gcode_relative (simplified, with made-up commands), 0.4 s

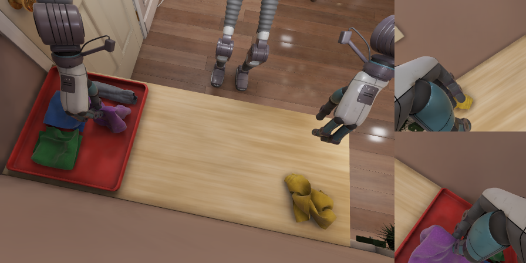R 768 -498 141, -6 0 -100, 100 -7 -6, 0, tips 21 48 153, 32 65 155, 8 63 156. L 729 159 193, 8 -8 -99, -99 14 -9, 32, tips 21 -32 153, 30 -84 154, 6 -84 155. Base. Camera 980 -177 765, -29 -1 -96, -14 99 3

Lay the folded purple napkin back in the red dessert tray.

T1 G91 G1 X26.5 Y-1.6 Z-19.6 A0.7 B3.4 C0.1 S0.0
T2 G91 G1 X0.0 Y0.0 Z0.0 A0.0 B0.0 C0.0 S31.8
